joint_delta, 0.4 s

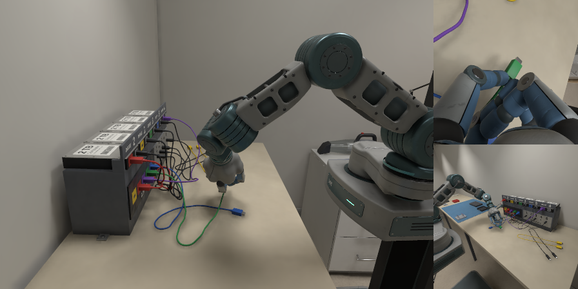R joints -76 78 51 88 53 39 158, 473 -78 56, -18 -62 -77, -96 29 0, 0, tips 0 -8 156, -23 0 95, 0 11 156, 16 0 125. Torso joints 573. Base. Camera 574 665 434, -9 -94 -33, -100 8 3

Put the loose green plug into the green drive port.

R496514469518492479459500t500516490i499500503m500481488r504500495 B500500500
